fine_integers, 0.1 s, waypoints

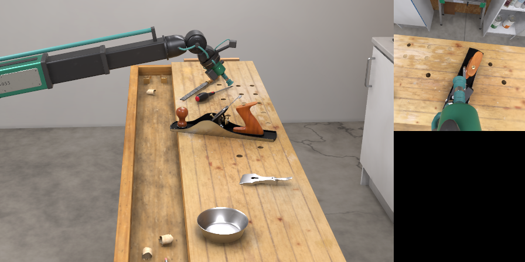R 981 58 1114, 62 3 -78, 27 -95 18, 40. Camera 725 -2039 1866, 6 91 -40, 100 -6 1
98096,5772,111366,28530,4906,10098,4000

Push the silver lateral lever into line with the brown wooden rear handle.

99350,7572,109429,28494,4986,10175,4000
